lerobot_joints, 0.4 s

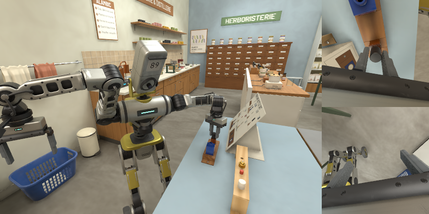R joints 139 -12 100 100 43 85 99, 306 -460 253, 0 0 -100, 0 -100 0, 110. L joints 127 102 -111 139 97 -105 143, 247 358 87, 0 0 -100, -97 -24 0, 29. Torso joints 346. Base. Camera 854 -219 563, -87 35 -35, 38 92 -3
{"right_j1.pos": 139.0, "right_j2.pos": -12.4, "right_j3.pos": 100.2, "right_j4.pos": 99.8, "right_j5.pos": 42.6, "right_j6.pos": 85.2, "right_j7.pos": 99.2, "right_grip.pos": 100, "left_j1.pos": 126.9, "left_j2.pos": 102.2, "left_j3.pos": -111.2, "left_j4.pos": 138.8, "left_j5.pos": 96.7, "left_j6.pos": -105.3, "left_j7.pos": 142.8, "left_grip.pos": 26, "t1.pos": 346.3, "forward.pos": 0.0, "left.pos": 0.0, "turn_left.pos": 0.0}

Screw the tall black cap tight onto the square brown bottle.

{"right_j1.pos": 139.0, "right_j2.pos": -12.4, "right_j3.pos": 100.2, "right_j4.pos": 99.7, "right_j5.pos": 42.6, "right_j6.pos": 85.2, "right_j7.pos": 99.2, "right_grip.pos": 100, "left_j1.pos": 126.8, "left_j2.pos": 102.2, "left_j3.pos": -111.1, "left_j4.pos": 138.8, "left_j5.pos": 96.7, "left_j6.pos": -105.3, "left_j7.pos": 142.9, "left_grip.pos": 15, "t1.pos": 346.2, "forward.pos": -0.3, "left.pos": 0.0, "turn_left.pos": 0.0}
